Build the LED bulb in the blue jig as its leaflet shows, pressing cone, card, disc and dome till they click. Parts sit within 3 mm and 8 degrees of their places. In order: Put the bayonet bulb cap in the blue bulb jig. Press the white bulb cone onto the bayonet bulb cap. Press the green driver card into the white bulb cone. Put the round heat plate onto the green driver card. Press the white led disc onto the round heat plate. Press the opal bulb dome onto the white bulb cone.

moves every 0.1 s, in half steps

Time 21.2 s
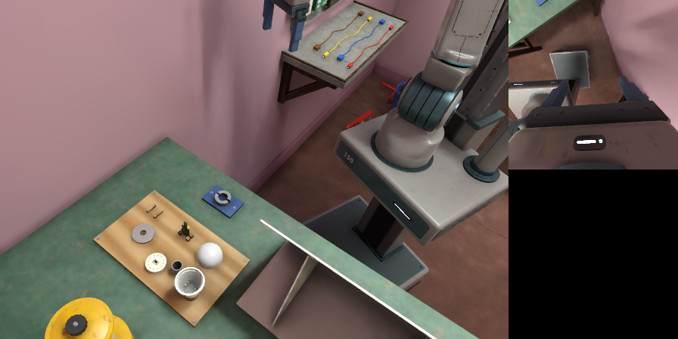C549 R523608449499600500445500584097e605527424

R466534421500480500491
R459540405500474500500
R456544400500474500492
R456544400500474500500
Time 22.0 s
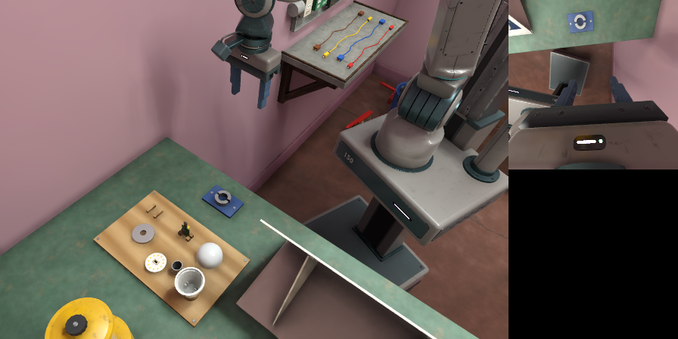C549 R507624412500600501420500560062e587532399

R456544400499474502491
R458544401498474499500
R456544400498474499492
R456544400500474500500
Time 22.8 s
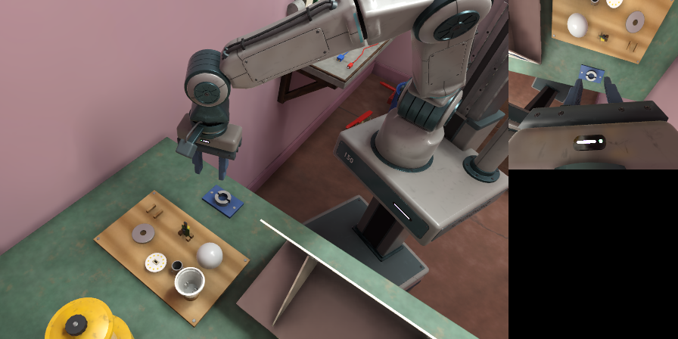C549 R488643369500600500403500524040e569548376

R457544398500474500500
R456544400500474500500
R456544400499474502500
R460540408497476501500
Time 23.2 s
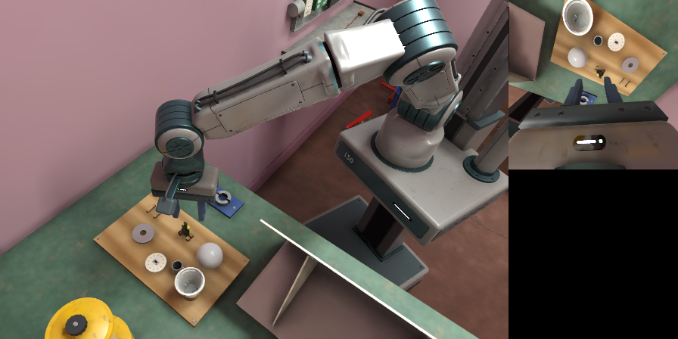C549 R479652349500600501400500506040e560561367

R465536418497478501500
R472526438500482500500
R480520456500488500500
R488510474
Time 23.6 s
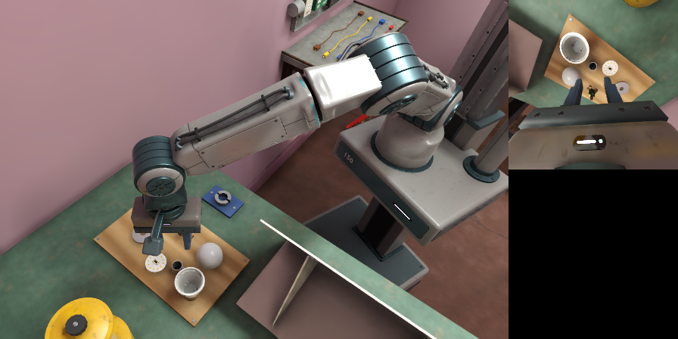C549 R474657337501600501400501495040e553571363

R495504490497498501500
hold
hold
hold
hold
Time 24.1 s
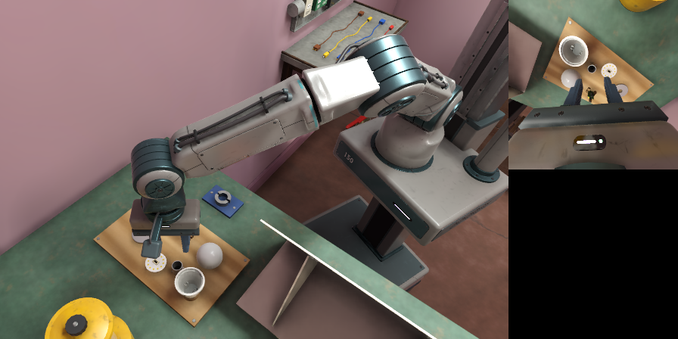C549 R473657336500600500400500494040e553572362

hold
R502514501
R503532499e499516487
R503554497
R503562497
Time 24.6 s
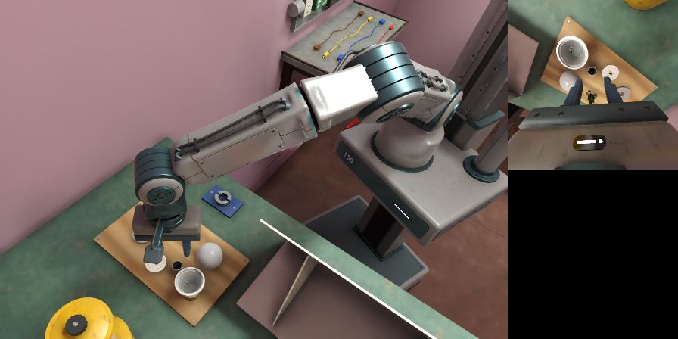C549 R474663336500600500400500494040e553575361

R504562500
R503550499
R501538498
R500526500
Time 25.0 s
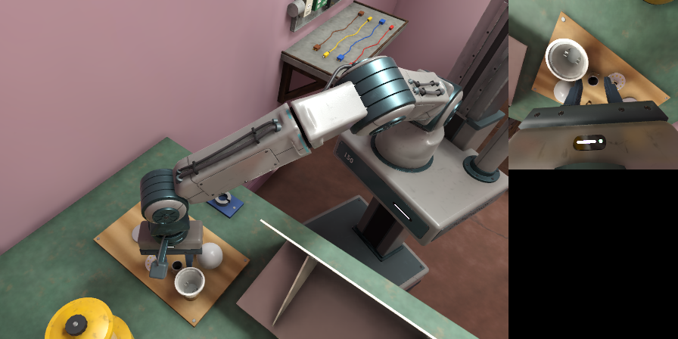C549 R474674335500600500400500494040e551579359

hold
R500504500
hold
R500500500500500500467
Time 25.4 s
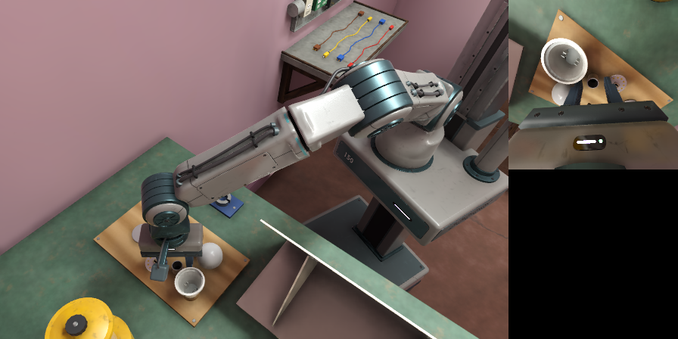C549 R474675336500600500400500494040e550580359

hold
hold
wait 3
R502480501500508500500
R502460505500516500500
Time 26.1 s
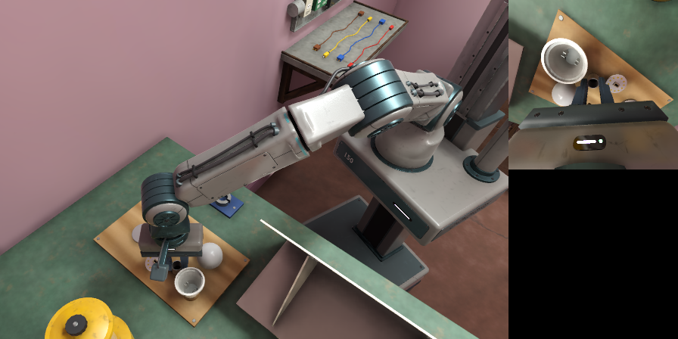C549 R474675336500600500400500495021e551579359

R507442515500526500500
R512440530502534501500
R520450548502538501500
R526466561500540500500e533454510
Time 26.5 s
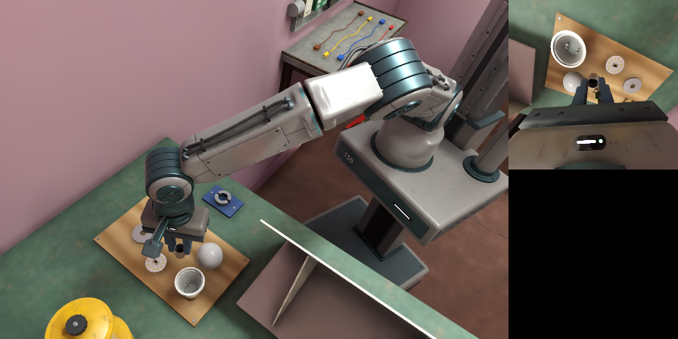C549 R476664340500600500401500514021e555571361

R530486569501540498500
R531498571501538498500
R531506570502538501500
R533508572502538501500
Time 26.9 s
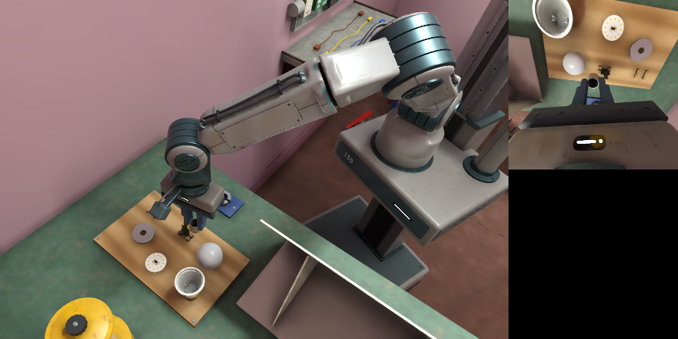C549 R483662355500600500410500544021e561563364

R531510570502538501500
R531508571500538500500
R531510571500538500500
R531510571500538500500e509484510
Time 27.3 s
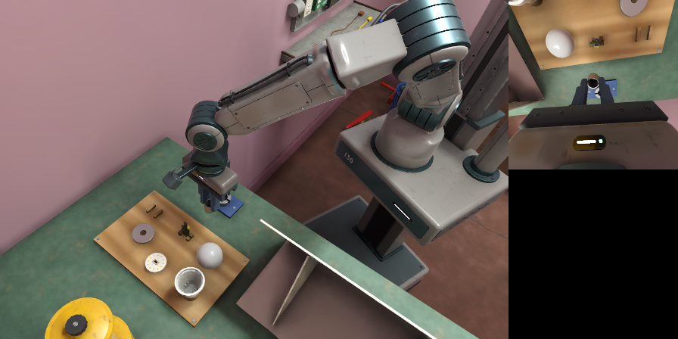C549 R490664369500600500425500566021e564558367

R530514569501538498500
R526516561502534501500
R519518546502526501500
R513518528500518500500
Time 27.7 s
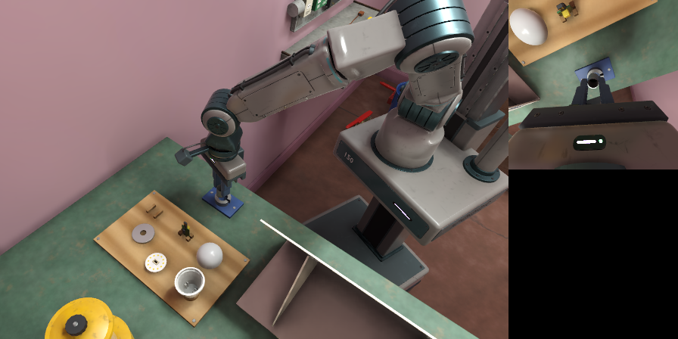C549 R495667380499600500441499581021e564556368

R506512513501510498500
hold
hold
R500500500
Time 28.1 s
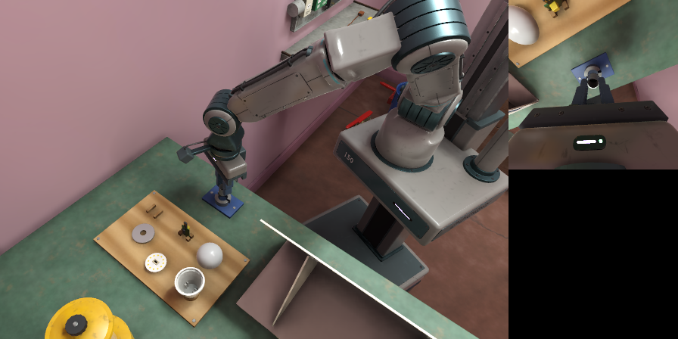C549 R496669383500600501446500584021e563557368

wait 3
R500502500
R499506497
R499510497
R498512499
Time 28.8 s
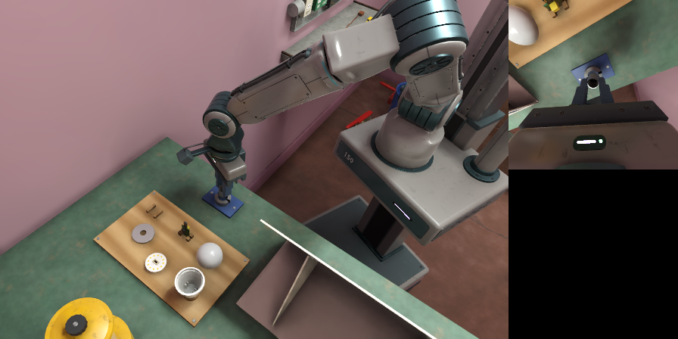C549 R496670383500600501446500584021e563557368

R500512500
R500512500
R500512500
R500512500
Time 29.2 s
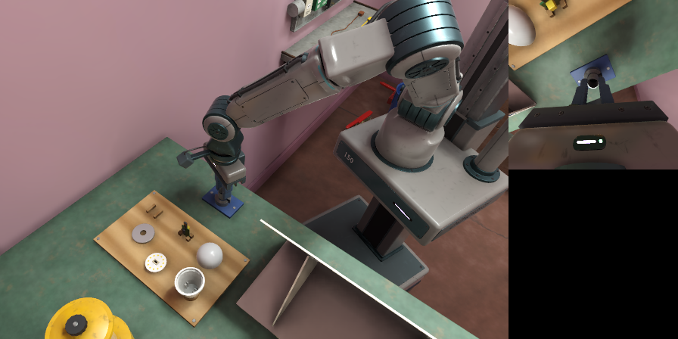C549 R495672383500600500446500584021e562559368

R502512501
R500512500
R500512500
R500510500
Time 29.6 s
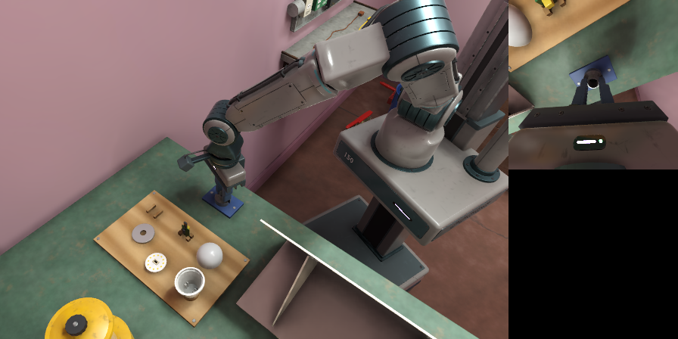C549 R496675382500600501446500584021e561560368

R500508500
hold
hold
R500500500
R500500500499500502512
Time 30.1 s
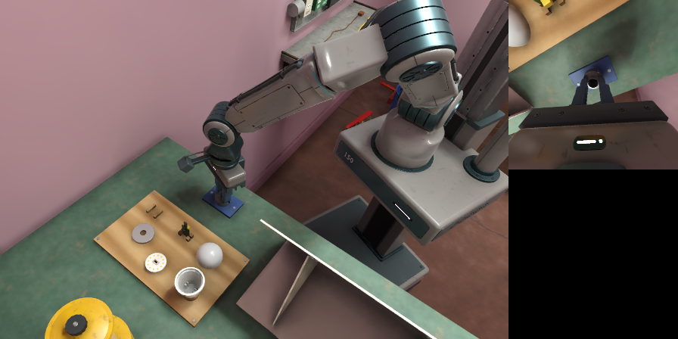C549 R496676383500600500446500584021e560560368

hold
R500498500
hold
hold
hold
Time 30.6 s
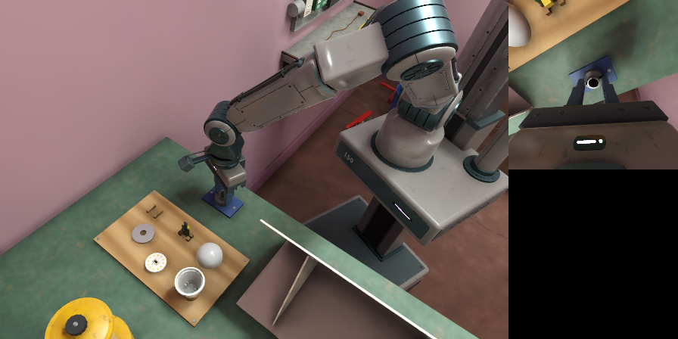C549 R496676383500600500446500584033e560560368

R500478500503504497504
R498456495505510493515
R495438474509518486500e521508472
R492440454513526482510
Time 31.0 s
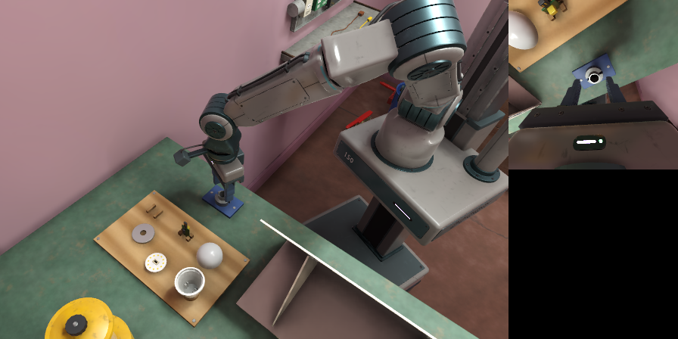C549 R495668381504600503451500587048e563559366

R485454432519530479500
R480470422520530480511
R479484415520530480500
R480492411520530482505
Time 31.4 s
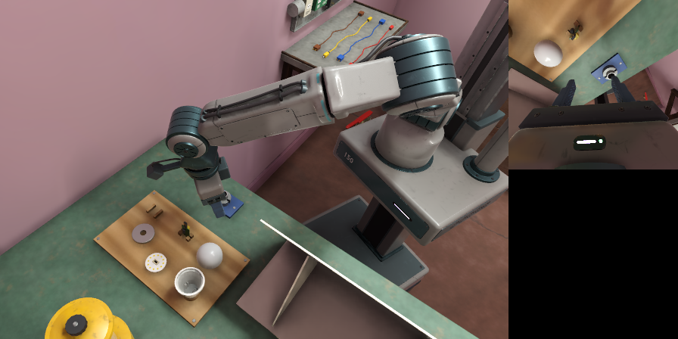C549 R492661366520597513470493595069e561570357

R480498411522530482500
R479500413523528483500
R482506416523526485500
R488512425520524486500
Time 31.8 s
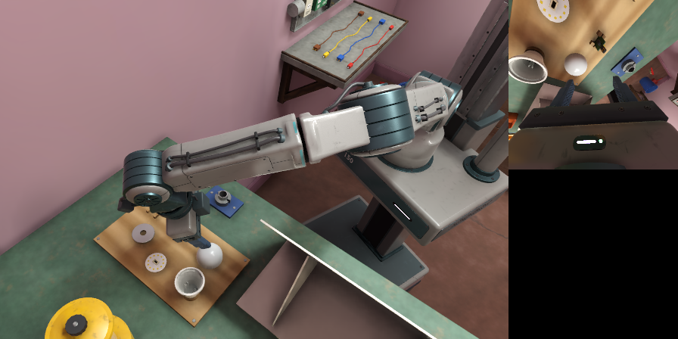C549 R487660349534591523488480597074e551587353

R498520450515518489500
R505522476512512492500
R507516494
hold
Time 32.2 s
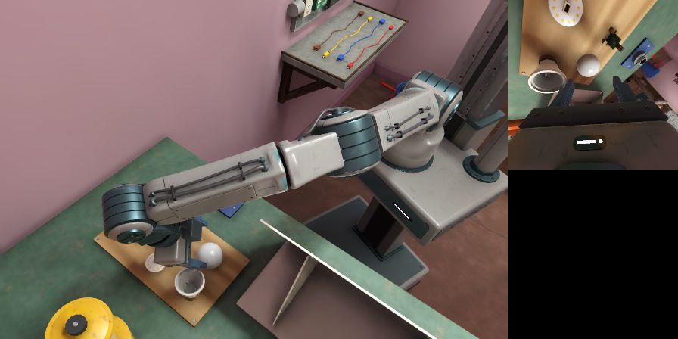C549 R488663342542587528495471596073e545599354

hold
R500502500500502500500
hold
hold
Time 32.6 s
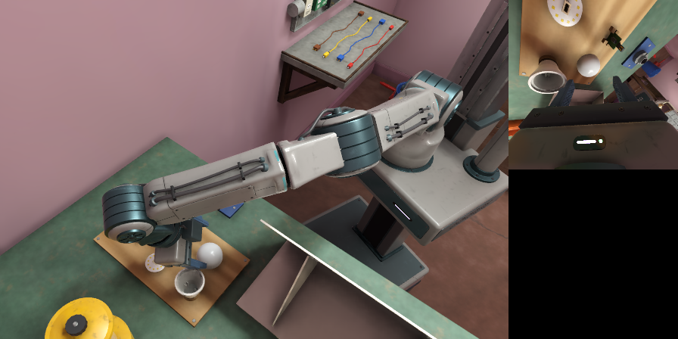C549 R488663342542587527496472596073e545599354

R499488504
R498474506497498501500
R496472499490490505500e515474495
R496482488484482509500
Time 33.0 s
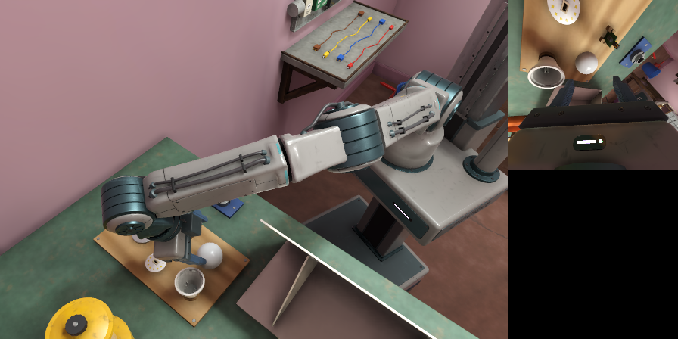C549 R487660343540588526494474596074e546596354

R494494476481476510500
R493498472479474511500
R494502472479472511500
R494504470478472513500
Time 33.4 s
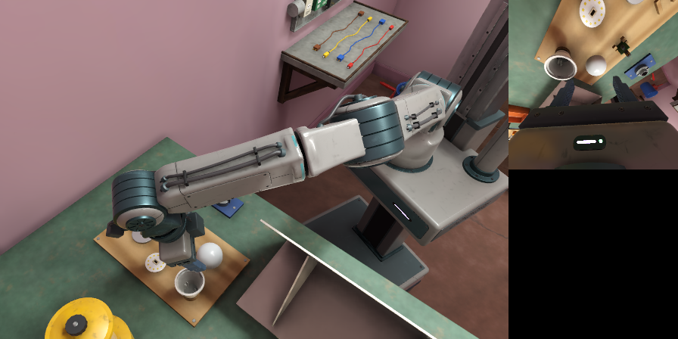C549 R486659337529594519478487597074e551590352

R494506470480472514500
R494506470482472514500
R494504472484472515500
R494504472484470515500
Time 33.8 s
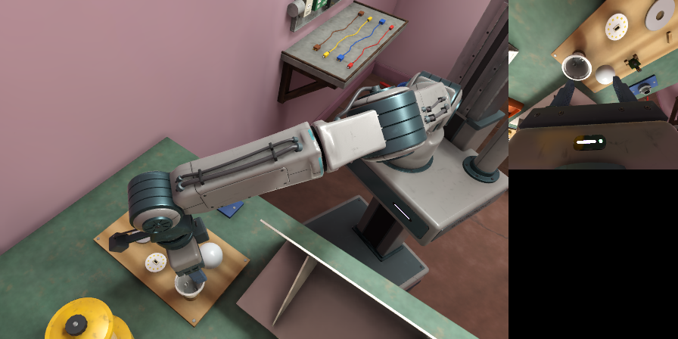C549 R485660331517598511460496592074e557584351

R492506471483470517500
R492506471485472518500
R494504472487474517500e524482492
R496504477489476513500e522486493
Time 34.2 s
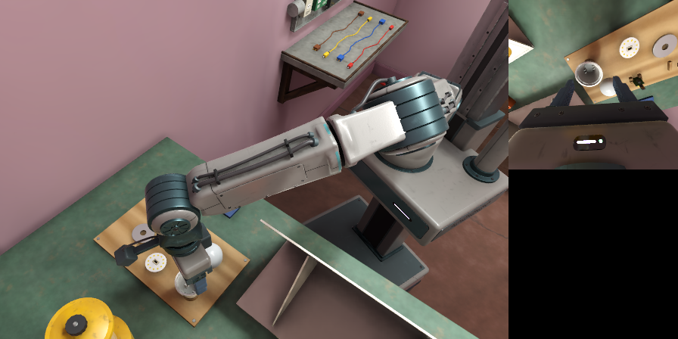C549 R483661325504600503443500582074e561579350

R497504486493484508500
hold
hold
hold
hold
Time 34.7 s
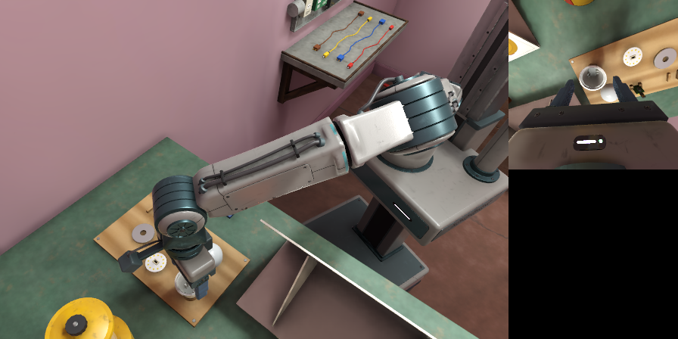C549 R483662324500600500437500578074e563578349

R500514500
R500528500
R500534500
R500526500
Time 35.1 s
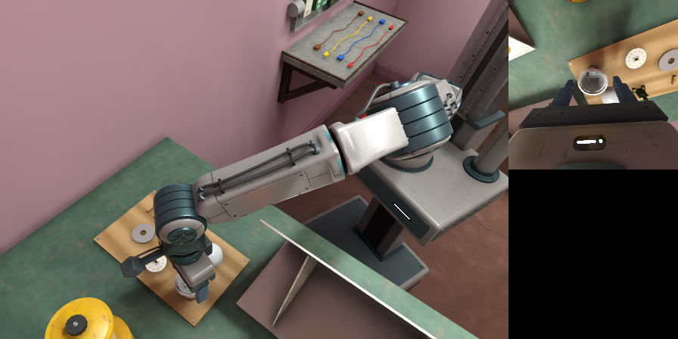C549 R483667323500600500437500578074e562580349

R500514500
R500506500
hold
R500500500500500500466
hold
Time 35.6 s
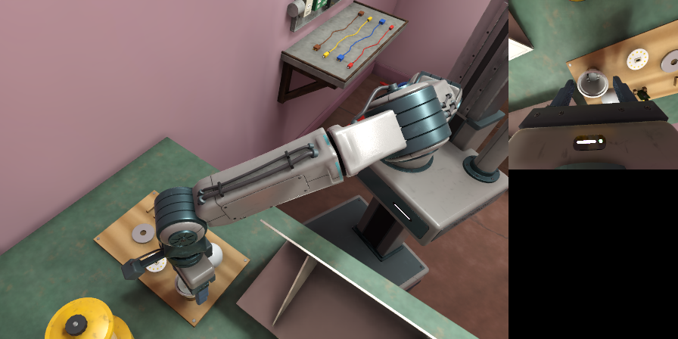C549 R483668323500600500437500578074e562581348

hold
hold
hold
hold
R500480500
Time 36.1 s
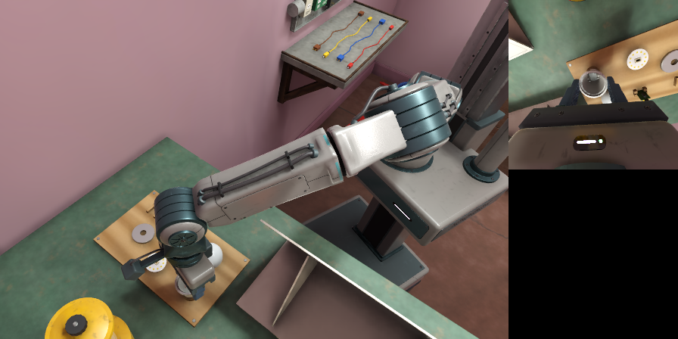C549 R483668323500600500437500578051e562581348

R502460507
R505448526
R511452551
R515466578
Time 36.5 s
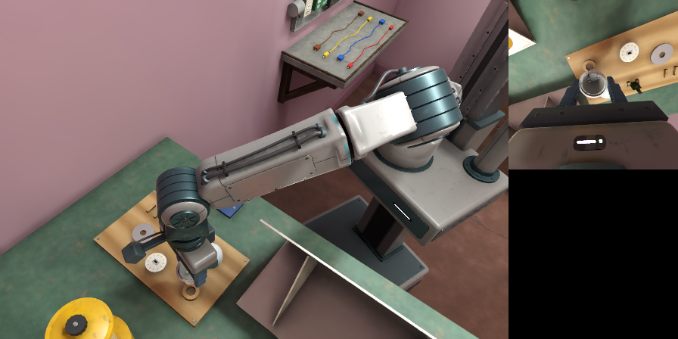C549 R484660328500600500437500578051e564574351

R519478597e524444528
R522490607e521448529
R524494607e516452532
R523498609
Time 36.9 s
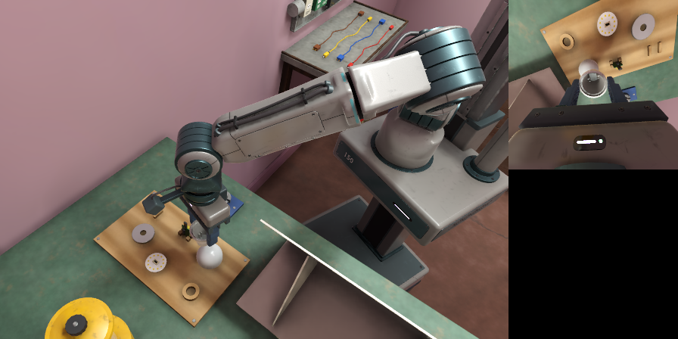C549 R488657346500600499437500578051e568563357

R521498608
R521500608
R521500604
R519504593
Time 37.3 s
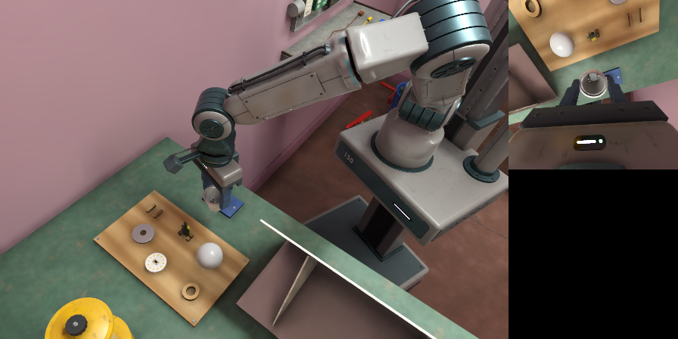C549 R492657368500600500437500578051e569555366

R516508577e498484523
R513512552
R508514531
hold
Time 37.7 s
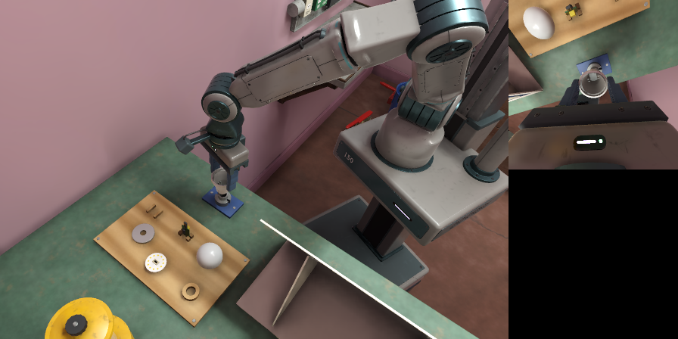C549 R495659382500600500437500578052e568553370

R500504504500502500500
hold
hold
hold
hold
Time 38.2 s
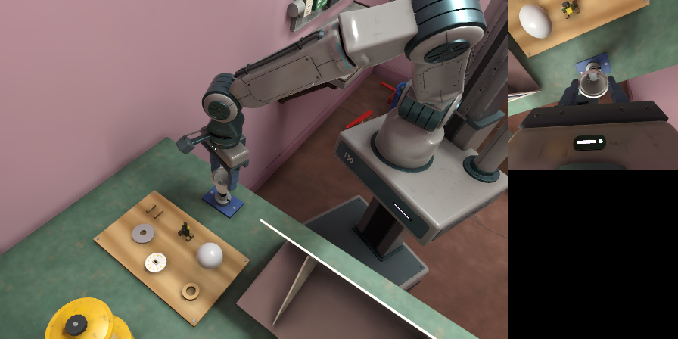C549 R495660382500600500438500578055e567553370

hold
R500500500500498500500
R499504502500496500500
R499506502500494500500
R501506503500494500500
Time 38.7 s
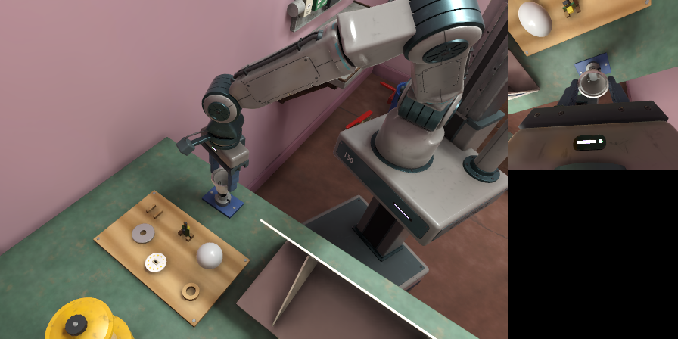C549 R495661383500600500435500576055e567553370

R502506501
R500508500500498500500
R500512500
R500512500
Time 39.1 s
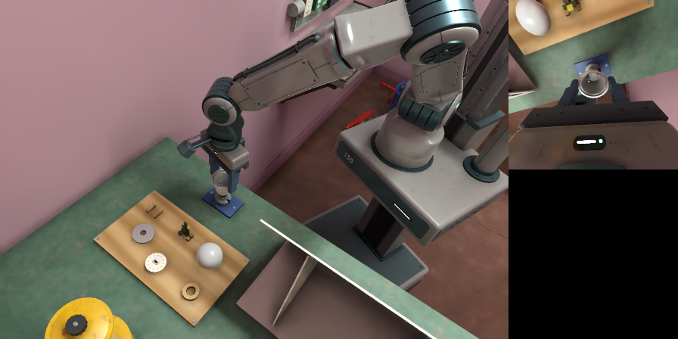C549 R495663383500600500434500575055e566554370

R502512501
R500512500
R500512500
R499510502
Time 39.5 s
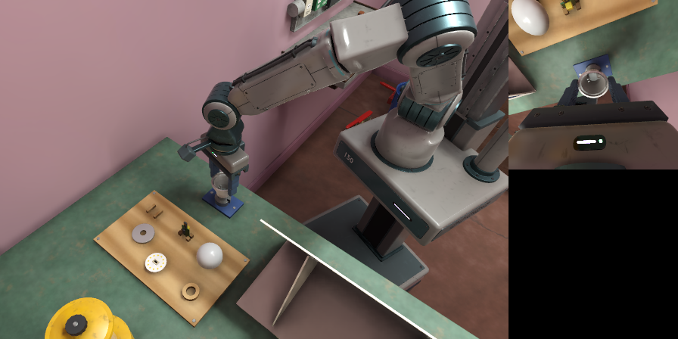C549 R495665383500600500434500575055e565555370

R499510502
R499516502
R500520500
R502524501
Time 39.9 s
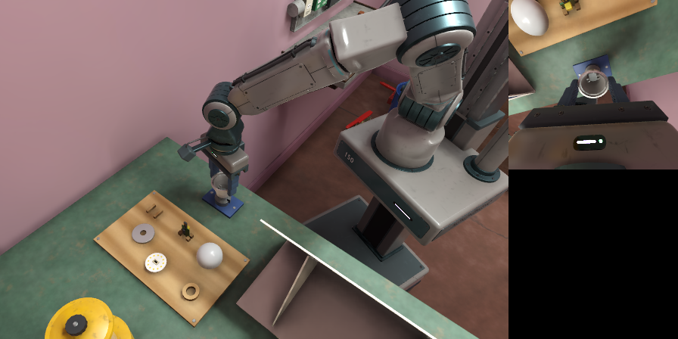C549 R495665383500600500434500575055e565555370

R502524501
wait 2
R503518499
hold
R503516499
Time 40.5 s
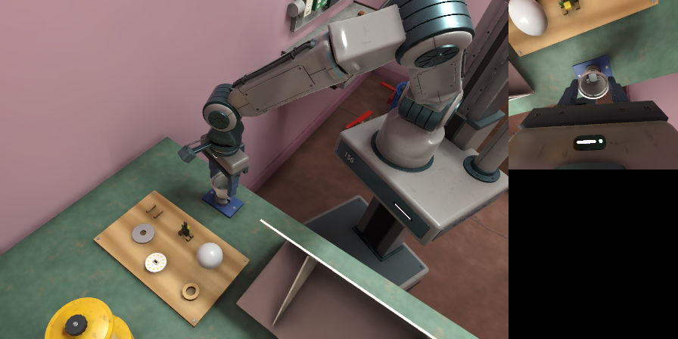C549 R495666383500600500434500575055e564555370

R502510501
R502506501
R502502501500500500500
R502500501500500500513
